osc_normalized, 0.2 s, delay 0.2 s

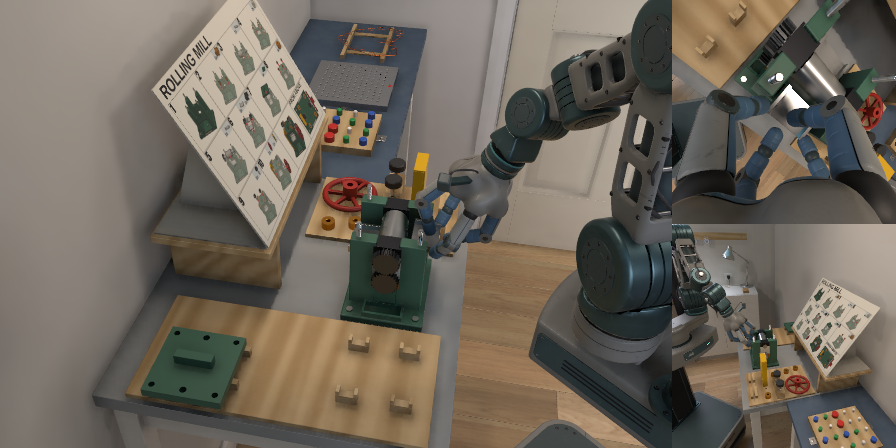R 366 159 124, 34 27 -90, 62 -78 -1, 58, tips 0 -37 157, 18 0 151, 0 40 158, -15 0 150. Base. Camera -187 835 849, 60 -49 -63, -63 -77 0

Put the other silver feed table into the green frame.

[0.002, 0.000, 0.002, 0.002, -0.004, -0.003, 0.46, 0.000, -0.007, 0.001, 0.000, 0.000, 0.000, 0.000, 0.009, 0.003, 0.000, 0.000, 0.000, 0.000, 0.000, 0.000]
